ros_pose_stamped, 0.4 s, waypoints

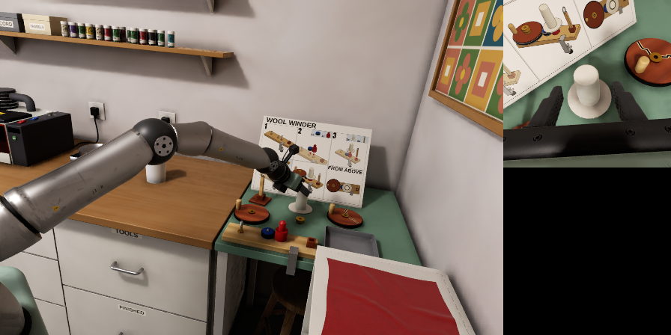R 913 6 867, 79 1 -62, 1 -100 0, 63. Base. Camera 77 -615 1338, 65 67 -37, 74 -67 8
pose: {position: {x: 0.9132, y: 0.0064, z: 0.8670}, orientation: {x: -0.899, y: -0.003, z: -0.438, w: 0.002}}
gripper: {position: 0.0627}
base: {forward: 0.0000, left: 0.0000, turn_left: 0.000}

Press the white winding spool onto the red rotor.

pose: {position: {x: 0.9421, y: 0.0066, z: 0.8427}, orientation: {x: -0.898, y: -0.003, z: -0.439, w: 0.002}}
base: {forward: -0.0002, left: -0.0001, turn_left: 0.000}
